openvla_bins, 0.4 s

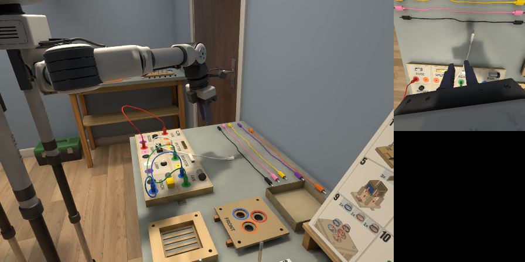R 32 -45 854, 19 84 51, 53 35 -77, 23. Base. Camera 1285, -3 -90 -43

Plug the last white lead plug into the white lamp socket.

157 163 135 152 174 99 54 128 128 128
